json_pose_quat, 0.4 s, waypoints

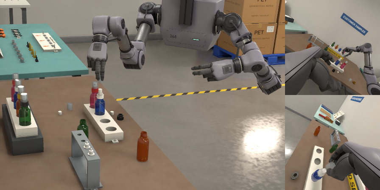R 674 -166 200, 2 2 -100, 94 34 3, 17, tips 15 30 124, 22 62 125, 5 62 125, -12 43 56, -28 40 51. L 501 203 251, -26 -90 -34, -96 27 0, 62, tips 15 -8 124, 24 -86 126, 5 -85 125, -11 -40 66, -27 -37 59. Base. Camera 2256 665 787, -87 -35 -35, -39 92 5
{"right": {"position": [0.674, -0.166, 0.200], "rotation": [0.002, 0.573, 0.820, 0.015], "gripper": 0.017, "thumb": [0.015, 0.030, 0.124], "index": [0.022, 0.062, 0.125], "middle": [0.005, 0.062, 0.125], "ring": [-0.012, 0.043, 0.056], "little": [-0.028, 0.040, 0.051]}, "left": {"position": [0.501, 0.203, 0.251], "rotation": [0.459, 0.494, -0.653, 0.345], "gripper": 0.062, "thumb": [0.015, -0.008, 0.124], "index": [0.024, -0.086, 0.126], "middle": [0.005, -0.085, 0.125], "ring": [-0.011, -0.040, 0.066], "little": [-0.027, -0.037, 0.059]}, "base": [0.000, 0.000, 0.000]}

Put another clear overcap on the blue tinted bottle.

{"right": {"position": [0.672, -0.168, 0.168], "rotation": [0.044, 0.570, 0.817, 0.073], "gripper": 0.003, "thumb": [0.017, 0.043, 0.121], "index": [0.021, 0.055, 0.123], "middle": [0.005, 0.056, 0.123], "little": [-0.027, 0.039, 0.051]}, "left": {"index": [0.024, -0.085, 0.126], "middle": [0.005, -0.086, 0.125], "little": [-0.027, -0.038, 0.059]}}
